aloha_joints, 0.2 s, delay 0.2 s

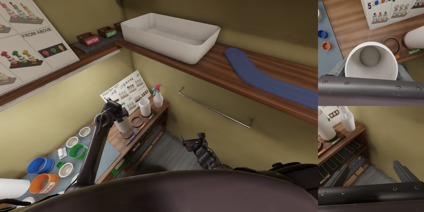R joints -13 63 -62 121 48 -34 42, 363 -239 986, 78 0 -62, 0 -100 0, 104. L joints 6 9 -10 100 -19 -90 53, 524 207 1022, 28 13 -95, 41 -91 0, 89. Torso joints 946. Base. Head -7 53. Camera 128 -10 1649, 60 -7 -80, -12 -99 0
[0.111, 0.165, -0.172, 1.749, -0.328, -1.566, 0.930, 0.81, -0.235, 1.093, -1.075, 2.107, 0.844, -0.586, 0.729, 0.94, 0.946, 0.000, 0.000, 0.000, -0.120, 0.919]

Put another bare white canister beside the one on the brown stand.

[0.246, 0.155, -0.280, 1.578, -0.288, -1.524, 0.969, 0.77, -0.235, 1.093, -1.075, 2.107, 0.843, -0.586, 0.730, 0.94, 0.946, 0.000, 0.000, 0.000, -0.119, 0.919]
